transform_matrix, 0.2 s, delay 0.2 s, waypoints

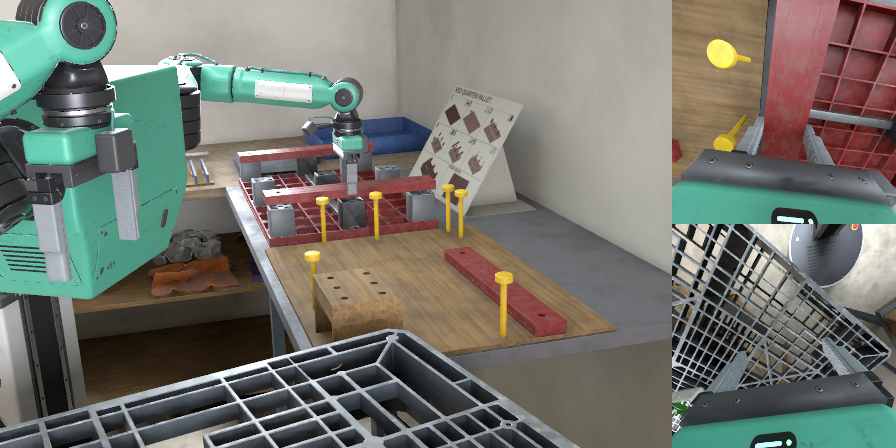R 327 -384 337, 0 0 -100, 0 100 0, 110. L 270 691 117, 0 0 -100, -48 88 0, 55. Base. Camera 768 -1018 576, -29 91 -29, 96 29 -4
right matrix: -1.000 0.001 -0.002 0.327 0.001 1.000 -0.002 -0.384 0.002 -0.002 -1.000 0.337; gripper: 0.110
left matrix: -0.877 -0.480 -0.005 0.270 -0.480 0.877 -0.002 0.691 0.005 0.000 -1.000 0.117; gripper: 0.055
base: 0.000 0.000 0.000

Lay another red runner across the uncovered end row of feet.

right matrix: -1.000 0.001 -0.001 0.327 0.001 1.000 -0.001 -0.384 0.001 -0.001 -1.000 0.338
left matrix: -0.874 -0.482 0.064 0.265 -0.486 0.870 -0.082 0.694 -0.017 -0.103 -0.995 0.116; gripper: 0.045
